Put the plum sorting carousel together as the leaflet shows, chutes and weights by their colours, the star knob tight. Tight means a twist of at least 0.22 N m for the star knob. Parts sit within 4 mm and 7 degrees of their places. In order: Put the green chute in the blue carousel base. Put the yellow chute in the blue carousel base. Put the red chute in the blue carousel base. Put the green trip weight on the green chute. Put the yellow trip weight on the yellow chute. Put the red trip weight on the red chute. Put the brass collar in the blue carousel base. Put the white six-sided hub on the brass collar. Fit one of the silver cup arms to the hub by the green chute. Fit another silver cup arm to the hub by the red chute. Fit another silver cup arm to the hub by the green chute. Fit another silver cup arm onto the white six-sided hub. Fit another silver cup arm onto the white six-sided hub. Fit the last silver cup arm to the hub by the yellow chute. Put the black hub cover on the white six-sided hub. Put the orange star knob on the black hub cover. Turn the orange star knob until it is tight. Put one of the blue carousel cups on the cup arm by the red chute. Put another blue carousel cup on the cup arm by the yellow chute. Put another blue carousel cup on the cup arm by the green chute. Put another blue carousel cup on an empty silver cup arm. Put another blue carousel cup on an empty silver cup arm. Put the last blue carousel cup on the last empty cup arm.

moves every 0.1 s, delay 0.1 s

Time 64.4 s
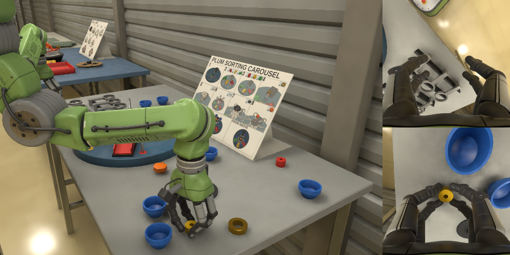C522 R499617392500600500421500562008t519487646i518512646m482512646r482487646e422554397 L349595555500600500401500516072t518544646i518456647m482456646r482544647e365551482

R500490500t500507497i500489495m500489495r500511495
R500483499
R500477499t500506498i500490496m500492497r500510496
R499477500
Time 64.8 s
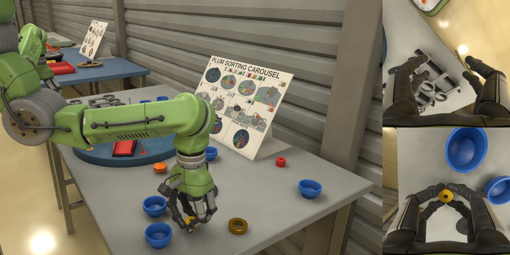C522 R499612392500600500421500562002t519491645i518509644m482507644r482490645e422552397 L349595555500600500401500516072t518544646i518456647m482456646r482544647e365551482

R500481500
R499489500t499505498m500494498r500509497
hold
Rm500493498
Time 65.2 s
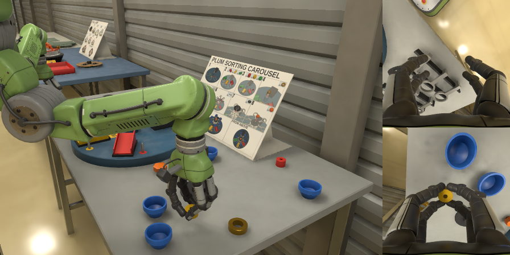C522 R499605392500600500421500562001t519491645i518509644m482506644r482491645e422551397 L349595555500600500401500516072t518544646i518456647m482456646r482544647e364551482

hold
R500500501
R500499508500497500500
R499497519500494500500
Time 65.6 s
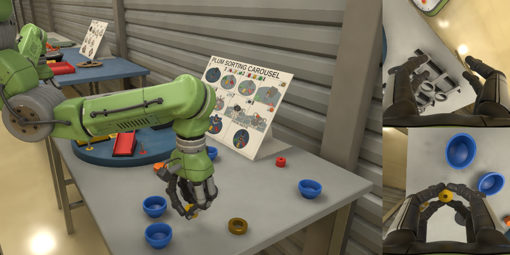C522 R499606393500600500421500562001t519491645i518509644m482506644r482491645e423551397 L349595555500600500401500516072t518544646i518456647m482456646r482544647e365551482

R497495537500490500500
R494493553500487500500
R489492563500484500500
R483492566501482500500
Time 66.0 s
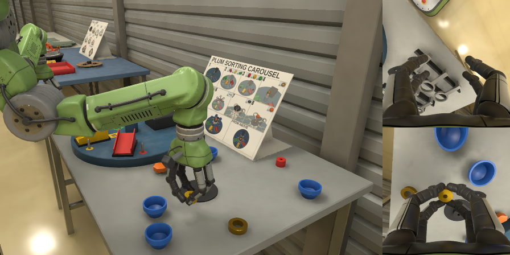C522 R498603410500600499413500549001t519491645i518508644m482506644r482491645e422551398 L349595555500600500401500516072t518544646i518456647m482456646r482544647e365551482

R476492565501481500500
R471492563501482501500
R466492561501482501500
R462492558501482500500
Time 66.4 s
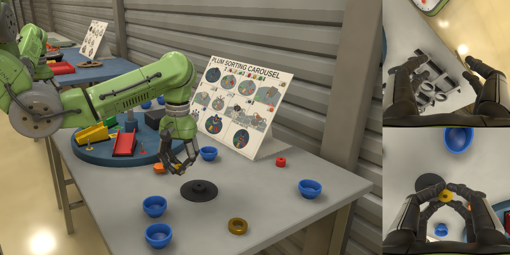C522 R488600437500600499403500525001t519491645i518508644m482506644r482491645e421550400 L349595556500600500401500516072t518544646i518456647m482456646r482544647e365551482

R457492553501482500500
R452492550502482501500
R448491547502481501500
R445491543501482501500
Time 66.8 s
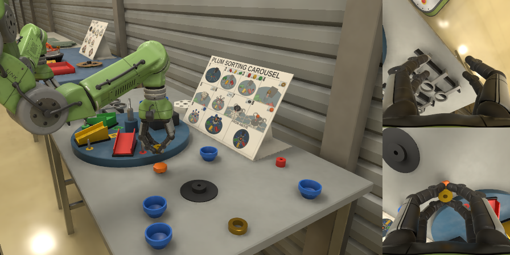C522 R470597459501600499400501499001t519491645i518508644m482506644r482491645e420550402 L349595556500600500401500516072t518544646i518456647m482456646r482544647e365551482

R442492538501482501500
R440492533501482501500
R436494528501482501500
R434497522501482501500
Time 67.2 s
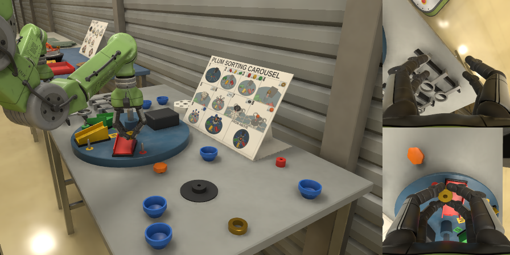C522 R445594474501600499404501473001t519492645i518508644m482506644r482491645e419549404 L349595556500600500401500516072t518544646i518456647m482456646r482544647e365551482

R435502516501482501500
R440505510501483501500
R455507505500488502500
R471507501500493502500
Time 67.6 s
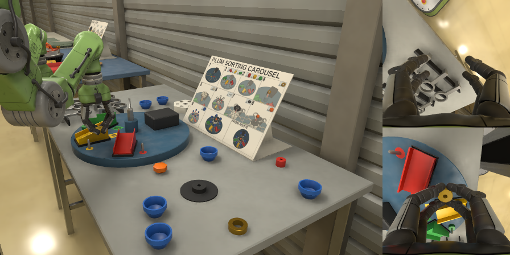C522 R420595481501600500413501451001t519492645i518508644m482506644r482491645e417550406 L349595556500600500401500516072t518544646i518456647m482456646r482544647e365551482

R486505500
R496502499501499501500
hold
hold
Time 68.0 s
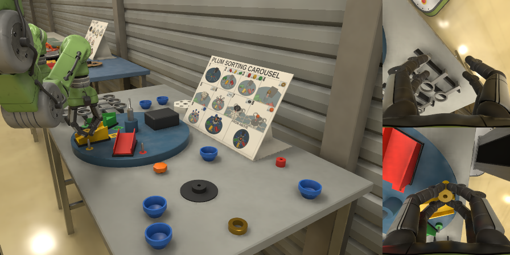C522 R415597481500600500415500447001t519492645i518508644m482506644r482491645e417551406 L349595556500600500401500516072t518544646i518456647m482456646r482544647e364551482

hold
hold
hold
R499504499
R499508499
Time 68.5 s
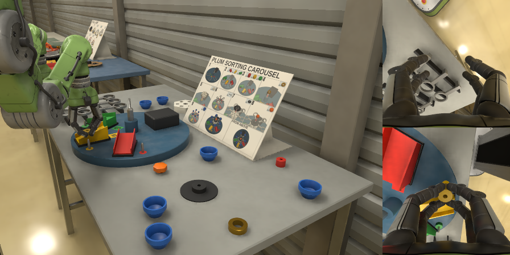C522 R414598481499600500415500447001t519492645i518508644m482506644r482491645e417551405 L349595556500600500401500516072t518544646i518456647m482456646r482544647e364551482

R499512499
R500514499
R500517498
R500518499
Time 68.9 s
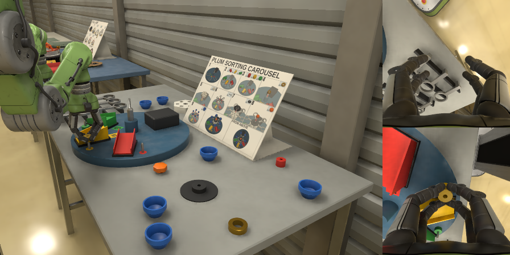C522 R414604481500600500415499447000t519492645i518508644m482505644r482491645e417553405 L349595556500600500401500516072t518544646i518456647m482456646r482544647e364551482

R500515499
R500511499
R500506499
R500502499
